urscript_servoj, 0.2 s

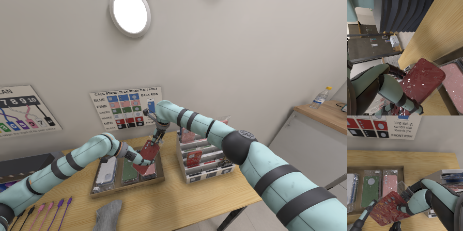R joints 88 4 -64 49 112 -98 117, 486 153 235, -53 44 -73, 71 -24 -66, 6, tips 13 29 105, 21 48 107, 5 48 105. L joints 24 58 -25 118 105 -68 -81, 435 186 196, 68 -24 -69, 48 86 17, 76, tips 13 5 105, 18 -84 106, 3 -84 106. Torso joints 327. Base. Head 6 32. Camera 109 12 675, 82 9 -57, 11 -99 0
servoj([1.5344, 0.0777, -1.1222, 0.8589, 1.9601, -1.7059, 2.0445]) # right
rq_move(235) # right
set_thumb([0.013, 0.029, 0.105]) # right
set_index([0.021, 0.048, 0.107]) # right
set_middle([0.005, 0.048, 0.105]) # right
servoj([0.4129, 1.0205, -0.4277, 2.0512, 1.8387, -1.1783, -1.4051]) # left
rq_move(14) # left
set_thumb([0.013, 0.005, 0.105]) # left
set_index([0.018, -0.084, 0.106]) # left
set_middle([0.003, -0.084, 0.106]) # left
set_torso([0.327])
set_base([0.000, 0.000, 0.0000])
set_head([0.1061, 0.5575])

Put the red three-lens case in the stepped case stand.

servoj([1.5341, 0.0781, -1.1221, 0.8594, 1.9597, -1.7055, 2.0436]) # right
rq_move(255) # right
set_thumb([0.014, 0.045, 0.100]) # right
set_index([0.019, 0.038, 0.103]) # right
set_middle([0.004, 0.043, 0.102]) # right
servoj([0.4134, 1.0204, -0.4279, 2.0510, 1.8396, -1.1787, -1.4056]) # left
rq_move(10) # left
set_thumb([0.013, 0.006, 0.105]) # left
set_index([0.018, -0.085, 0.106]) # left
set_middle([0.003, -0.085, 0.106]) # left
set_base([0.000, 0.000, -0.0001])
set_head([0.1060, 0.5594])
